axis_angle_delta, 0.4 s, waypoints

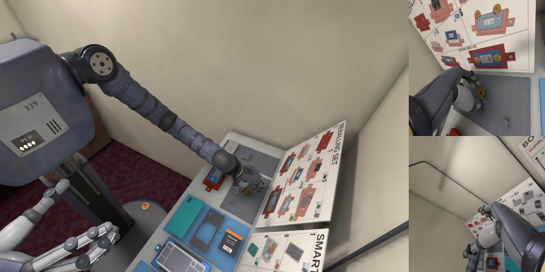R 431 -47 470, 3 100 0, 100 -3 -9, 96, tips 15 -12 123, 21 106 124, 4 106 125, -13 107 122, -28 104 102. L 561 369 29, 1 0 -100, -73 -68 0, 33, tips 15 -23 124, 23 -71 126, 6 -71 125, -10 -40 66, -21 -39 60. Camera 669 -42 739, -43 57 -70, 82 56 -5

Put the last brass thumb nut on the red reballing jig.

right position: 0.0 0.0 0.0
left position: 0.0 0.0 -1.2; gripper: 3.3; thumb: 0.0 0.0 0.0; middle: 0.0 0.0 0.0; ring: 0.0 0.0 0.0; little: 0.0 0.0 0.0
